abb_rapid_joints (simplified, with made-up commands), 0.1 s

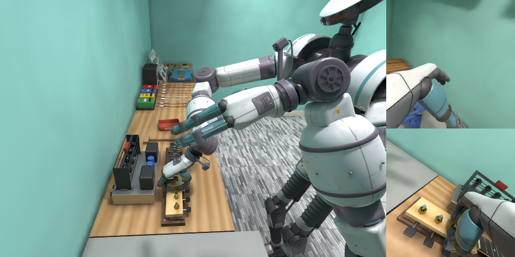R joints 89 25 -99 102 34 -78 95, 688 38 50, -1 0 -100, 99 -13 -1, 14, tips 23 34 134, 26 81 135, 9 55 93. L joints 51 40 2 133 36 -94 90, 658 297 508, 60 -57 -56, -71 -70 -5, 119, tips 21 14 152, 30 -130 154, 6 -130 154. Torso joints 524. Base. Camera 764 724 738, -18 -85 -49, -98 19 3
T_ROB_R: MoveAbsJ [89.3,25.3,-99.2,101.9,33.8,-78.3,95.3], v10, fine, tool0;
T_ROB_R: g_MoveTo 13.5;
T_ROB_R: Set_thumb [23.5,33.9,133.7];
T_ROB_R: Set_index [26.1,81.0,134.8];
T_ROB_R: Set_middle [8.6,54.6,92.7];
T_ROB_L: MoveAbsJ [50.6,40.3,1.7,133.3,36.3,-94.3,90.2], v10, fine, tool0;
T_ROB_L: g_MoveTo 119.0;
T_ROB_L: Set_thumb [21.4,13.5,151.9];
T_ROB_L: Set_index [29.9,-129.6,153.6];
T_ROB_L: Set_middle [5.8,-130.1,154.5];
Set_torso [524.2];
Set_base [0.0,0.0,0.0];

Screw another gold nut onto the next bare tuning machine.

T_ROB_R: MoveAbsJ [89.7,25.8,-100.1,105.3,32.9,-80.5,97.8], v150, fine, tool0;
T_ROB_R: g_MoveTo 11.7;
T_ROB_R: Set_thumb [25.5,35.9,132.7];
T_ROB_R: Set_index [26.2,81.4,134.7];
T_ROB_R: Set_middle [8.7,54.7,92.0];
T_ROB_L: MoveAbsJ [51.2,40.3,1.7,133.6,36.5,-94.7,90.4], v30, fine, tool0;
Set_torso [522.5];
Set_base [0.1,0.1,0.0];
